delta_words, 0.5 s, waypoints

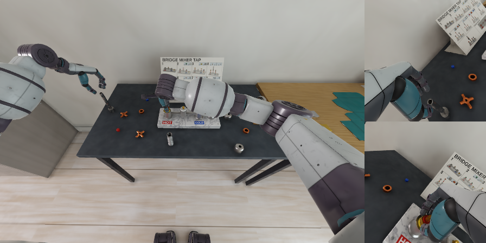R -97 516 516, 0 100 0, -13 0 99, 21, tips 17 38 152, 34 75 153, 9 83 153. L -491 433 590, 0 100 0, -38 0 -93, 34, tips 21 -31 153, 34 -85 155, 9 -85 154. Base. Head 1 52. Camera 1408, 0 78 62, 100 0 0

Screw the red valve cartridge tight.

R right 3 up 1 away 4 tipaway 1 cw 8 close 15t515528490i498495498m499487495 L right 1 up 1 away 1 tipaway 0 close 1t500500500i500501500m500501500 B500500499
